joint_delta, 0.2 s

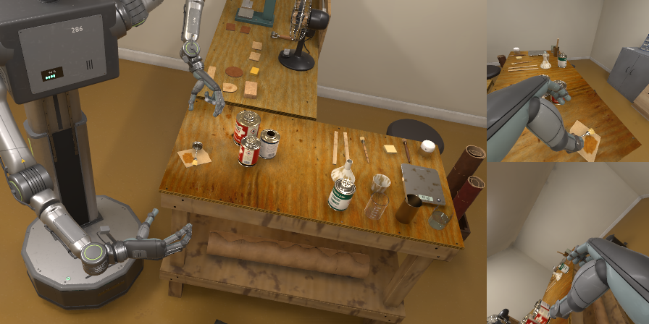R joints 36 0 53 96 -68 -5, 685 64 1104, -42 91 0, 91 42 5, 105, tips 18 -5 148, 25 117 150, 5 117 149, -15 118 145, -33 118 125. L joints -66 76 138 -38 -30 153, 252 481 1078, 40 -47 -79, -76 -65 0, 84, tips 18 -5 148, 28 -106 150, 7 -106 150, -12 -48 78, -26 -46 71. Torso joints 936. Camera 1425 -419 2250, -51 51 -70, 60 79 14

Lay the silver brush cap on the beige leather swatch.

done
